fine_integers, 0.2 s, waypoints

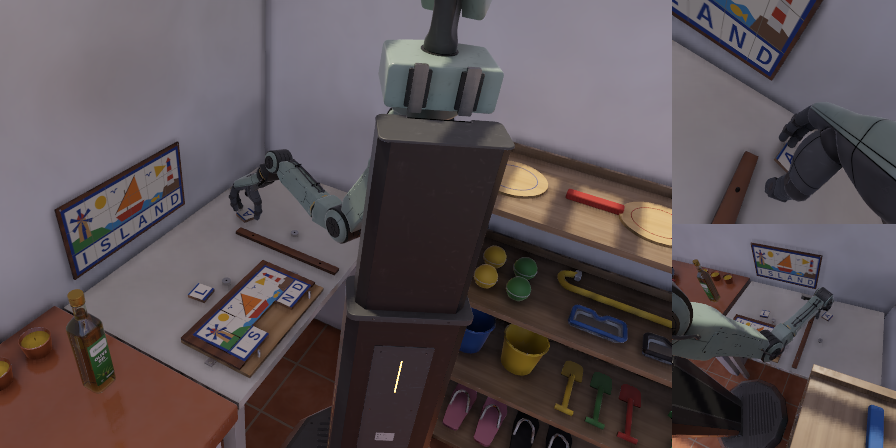R 563 425 72, -1 -1 -100, 61 79 -1, 66, tips 19 13 149, 31 99 150, 8 99 150, -14 48 80. Base. Camera -954 224 1145, 81 -6 -59, -1 -100 8
56270,42462,7173,-10095,-29651,170,6637,1935,1341,14870,3063,9883,14988,797,9893,15003,-1381,4841,7963,0,0,0

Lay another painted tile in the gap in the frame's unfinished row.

60670,43259,6057,-12328,-28969,5,6658,1924,1364,14869,3061,9900,14989,794,9963,15006,-1380,4841,7973,6,-1,3
